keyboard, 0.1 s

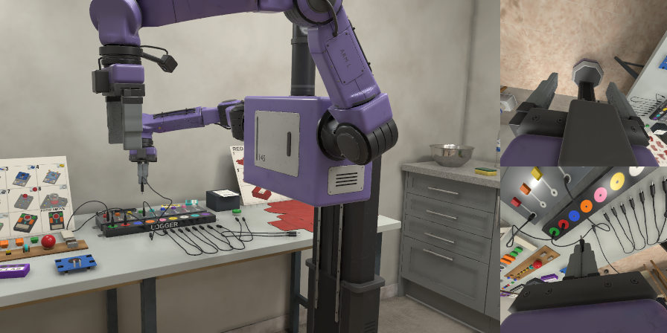R -393 313 1585, 2 96 -29, 100 0 6, 5. L -213 75 741, 0 100 0, -50 0 87, 94. Base. Camera 503, 0 16 99, 100 -1 0

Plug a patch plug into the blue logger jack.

R> a2 f20 w5 k3 e6 j1 x5
